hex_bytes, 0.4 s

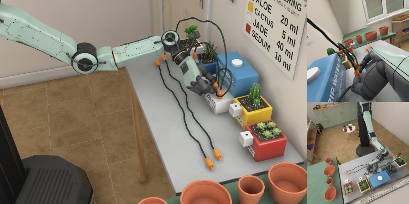R 194 840 1154, 78 60 -20, -23 -2 -97, 2, tips 23 41 129, 24 70 131, 8 54 75, -13 52 67. Camera 907, -3 61 79, 100 5 0

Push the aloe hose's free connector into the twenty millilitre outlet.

7D07FE825800800800FFF800800800800800800800800800800800800
